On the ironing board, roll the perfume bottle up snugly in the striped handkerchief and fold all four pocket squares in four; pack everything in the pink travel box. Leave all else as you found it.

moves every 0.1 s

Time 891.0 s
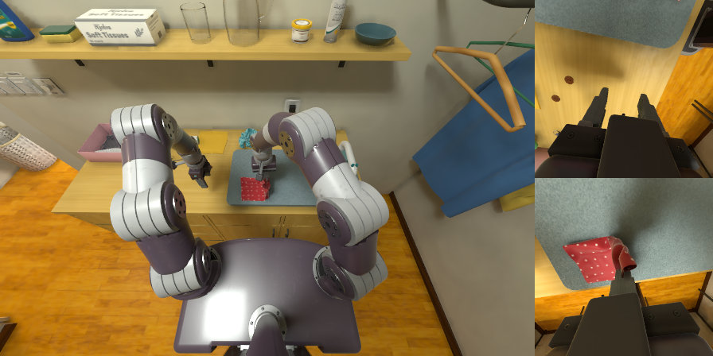C558 R497668356505600500600495503002e519562313 L429677358500600500499500400054e438563318 E500557

R517497499500500504500
R512498499500500502500
R505498499
hold
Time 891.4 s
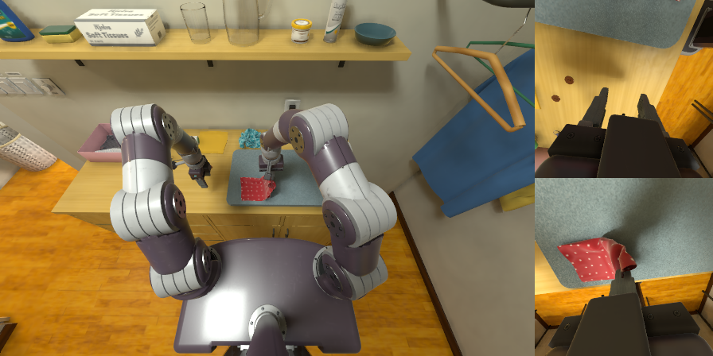C558 R502668356501600500600499503002e522560313 L429677358500600500499500400054e438563318 E500557

hold
hold
R500507499500500501500
R499514499
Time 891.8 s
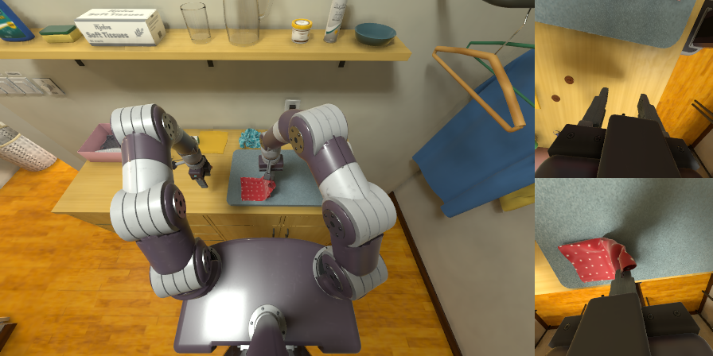C558 R502669356501600500600499503002e522561313 L429677358500600500499500400054e438563318 E500557

R497515499500500501500
R495512498
R492508499501500498500
R489506499501500495500
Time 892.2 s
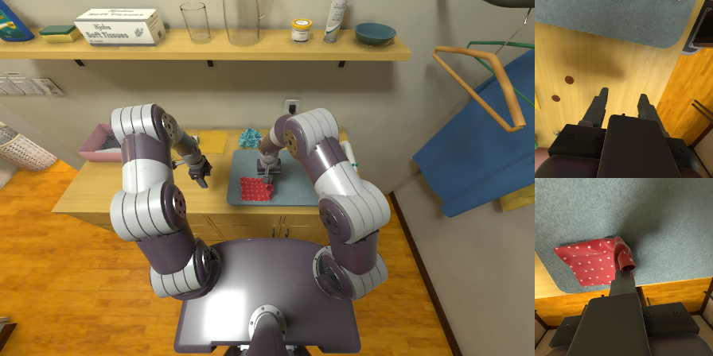C558 R499675356501600500600499503002e520565315 L429677358500600500499500400054e438563318 E500557

R485505499500500493500
R483505498500500493500
R483507499501500493500
R483510499501500493500
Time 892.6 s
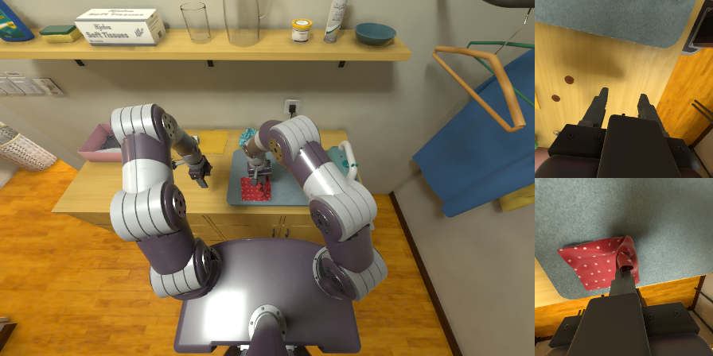C558 R493677356512599500599488503002e512570316 L429677358500600500499500400054e438563318 E500557

R484512498501500492500
R485512498501500493500
R487511499500500494500
R489510499500500496500
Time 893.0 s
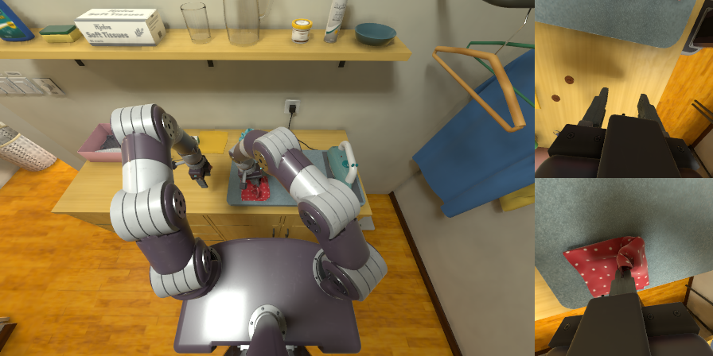C558 R486683356523597500597477503002e504578317 L429677358500600500499500400054e438563318 E500557

R491509499501500497500
R493507498501500497500
R496503498
R499501499
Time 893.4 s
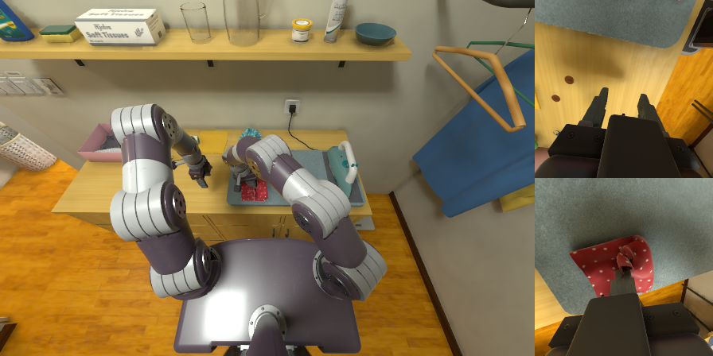C558 R482686356527596501596473503002e500583316 L429677358500600500499500400054e438563318 E500557

hold
R501499499
hold
R501499499500500500528
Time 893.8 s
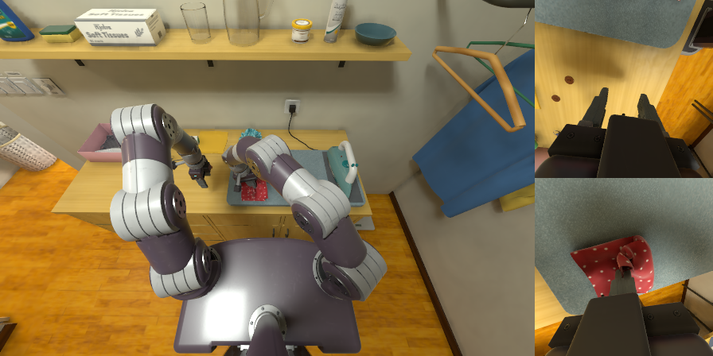C558 R482686356527596501596473503002e500583317 L429677358500600500499500400054e438563318 E500557

R499500499500500503500
R495500499499500506500
R493500499499500508497
R492499500500500509536
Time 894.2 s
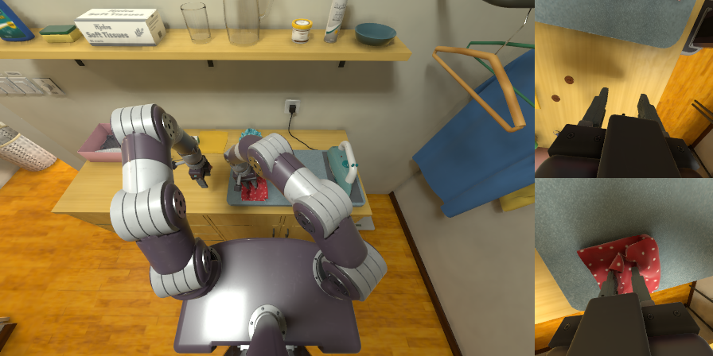C558 R480686356519598500598481503028e501582317 L429677358500600500499500400054e438563318 E500557

R492499499500500509500
R492500499500500508500
R492500499500500507500
R492500499500500506500
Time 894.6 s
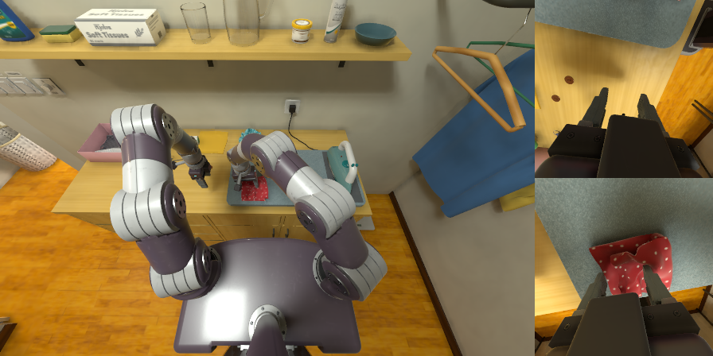C558 R476687356508600500600492503066e503581317 L429677358500600500499500400054e438563318 E500557

R492500499500500506500
R491500499500500507500
R494499499500500505500
hold
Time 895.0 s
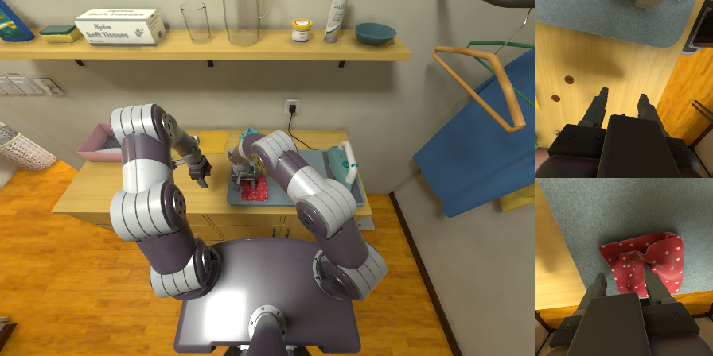C558 R472687356500600500600500503066e503581317 L429677358500600500499500400054e438563318 E500557

hold
R497500497
R493502496500500501500
R492502496
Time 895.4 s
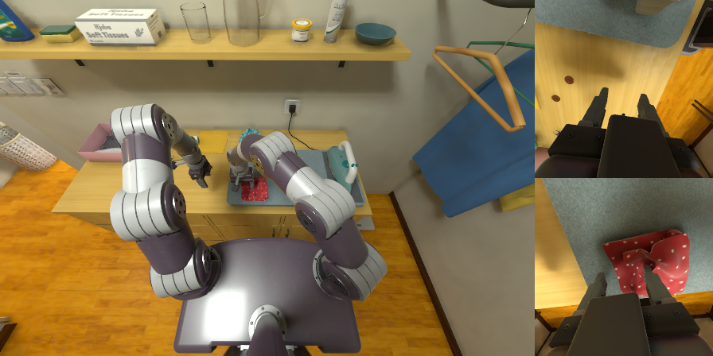C558 R470688355500600500600500503066e502581317 L429677358500600500499500400054e438563318 E500557

R494502497
R496502498
R498503498
R499503498
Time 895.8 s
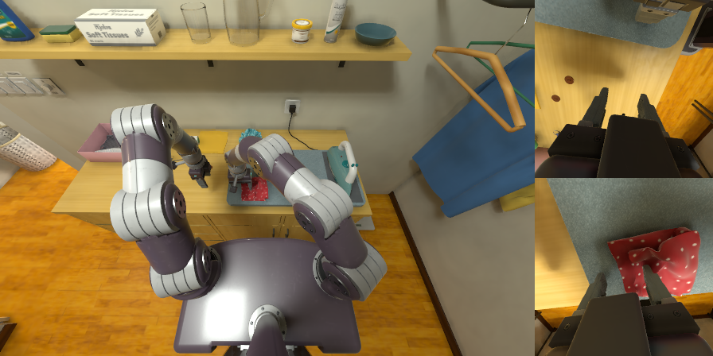C558 R468689354500600500600500503066e501583317 L429677358500600500499500400054e438563318 E500557

R500504499
hold
hold
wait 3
R501500499
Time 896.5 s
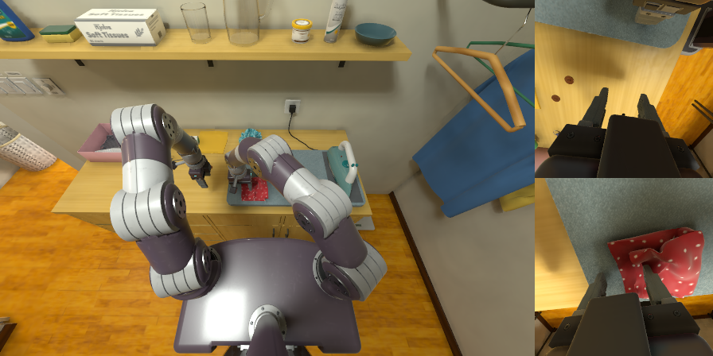C558 R468690354500600500600500503066e501584317 L429677358500600500499500400054e438563318 E500557

R501501499
R501501499
R500501499
R498501499
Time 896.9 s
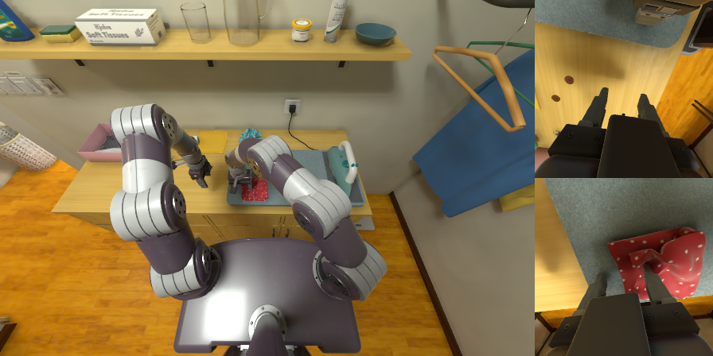C558 R468691354500600500600500503066e501584317 L429677358500600500499500400054e438563318 E500557

R497501499
R497501499
R498501499
R498501498
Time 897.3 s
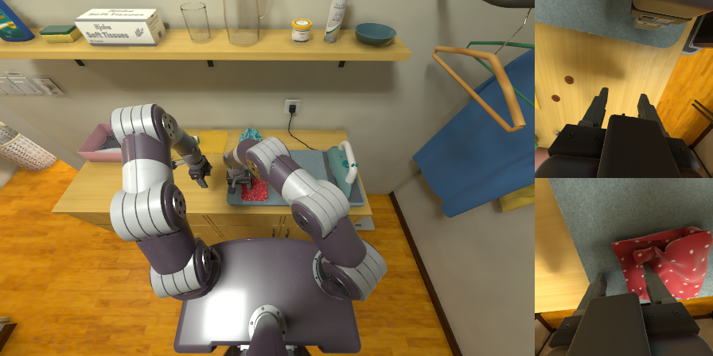C558 R467691355500600500600500503067e500585317 L429677358500600500499500400054e438563318 E500557

R497502498
R496501499
R496501499
R496501499
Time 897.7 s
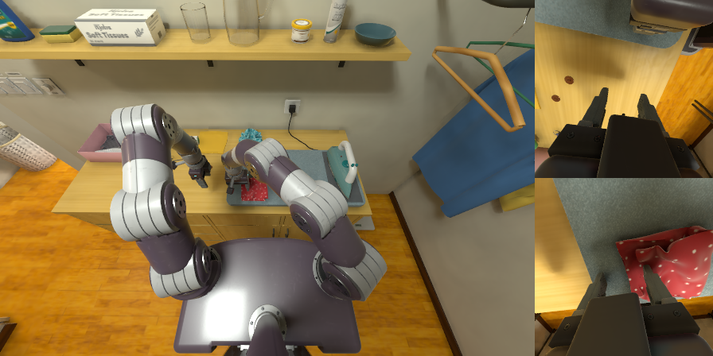C558 R465691355500600500600500503067e498586317 L429677358500600500499500400054e438563318 E500557

R497501499
R497501499
R497501499
hold
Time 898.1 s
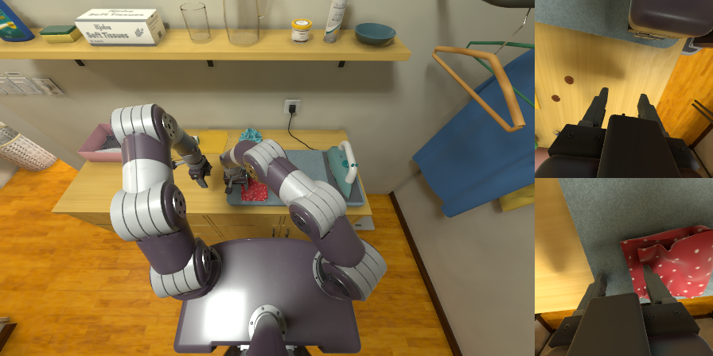C558 R464691355500600500600500503067e498587317 L429677358500600500499500400054e438563318 E500557

hold
hold
hold
hold
R502493496
